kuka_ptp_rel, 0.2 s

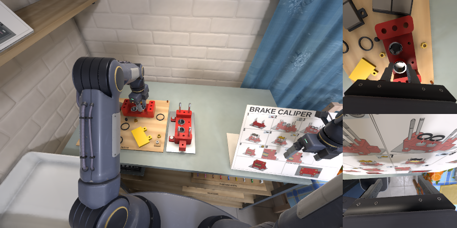R joints -23 20 -62 102 1 56 -42, 382 -419 963, 0 0 -100, 12 -99 0, 100. L joints -11 46 -29 76 1 58 68, 561 284 893, 0 0 -100, 98 -21 0, 37. Torso joints 493. Base. Head 12 50. Camera 48 15 1502, 62 13 -77, 20 -98 0

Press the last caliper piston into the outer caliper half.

R: PTP_REL {A1 0.11, A2 0.12, A3 0.08, A4 -0.12, A5 0.09, A6 0.06, A7 -0.04}
L: PTP_REL {A1 0.32, A2 1.10, A3 0.12, A4 0.35, A5 0.11, A6 -1.49, A7 0.03}
L: GRIP(26.6)
